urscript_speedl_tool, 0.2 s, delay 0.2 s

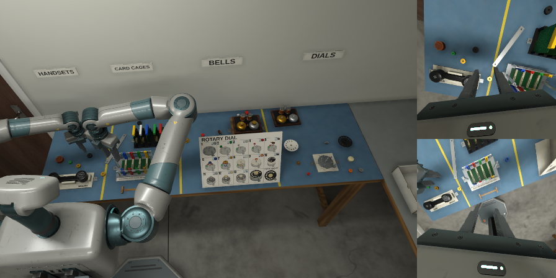R -449 1073 675, 0 100 0, 90 0 -44, 44. L -657 1253 844, -4 99 10, 92 0 40, 44. Base. Camera 1421, -2 81 58, 100 2 0

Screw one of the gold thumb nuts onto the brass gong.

speedl(in_tool([0.003, -0.001, 0.001, 0.00, 0.00, 0.00]), a=5) # right
rq_move(168) # right
speedl(in_tool([0.003, 0.001, 0.002, 0.00, 0.00, 0.00]), a=5) # left
rq_move(168) # left
set_base([-0.004, 0.011, 0.00])
